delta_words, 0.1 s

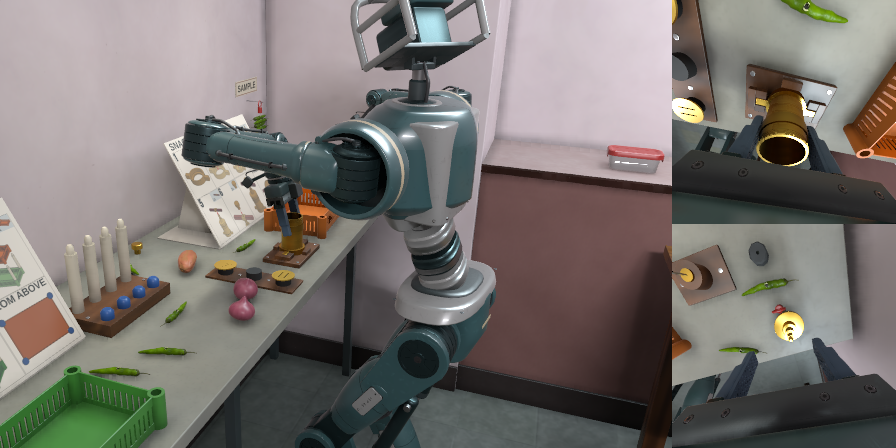R 143 539 1969, -1 100 0, 39 0 92, 76. L -94 565 1432, 23 97 -8, 33 0 94, 57. Base. Camera 642, 1 36 93, 100 -3 0

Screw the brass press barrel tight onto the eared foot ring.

R up 1 L down 1 away 1 tipaway 1 cw 30 close 10 B500500500
